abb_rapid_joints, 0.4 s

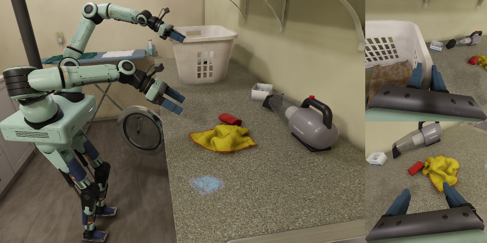R joints 52 52 77 96 65 -45 61, 614 -264 1022, 82 0 -57, -4 -100 -5, 83. L joints 35 18 45 89 129 -18 13, 599 236 1177, 87 -14 -47, -20 -98 -9, 23. Torso joints 338. Camera 684 -1042 1365, -7 88 -47, 100 6 -4
T_ROB_R: MoveAbsJ [52.5,51.5,77.0,95.6,64.9,-44.7,60.8], vmax, fine, tool0;
T_ROB_R: g_MoveTo 82.9;
T_ROB_L: MoveAbsJ [35.2,18.1,45.1,89.2,129.4,-17.7,12.9], vmax, fine, tool0;
T_ROB_L: g_MoveTo 23.0;
Set_torso [337.5];

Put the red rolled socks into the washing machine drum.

T_ROB_R: MoveAbsJ [27.0,61.5,65.0,76.3,50.4,-57.9,73.8], vmax, fine, tool0;
T_ROB_L: MoveAbsJ [48.0,22.9,53.2,80.2,136.7,-21.8,-1.1], vmax, fine, tool0;
T_ROB_L: g_MoveTo 0.1;
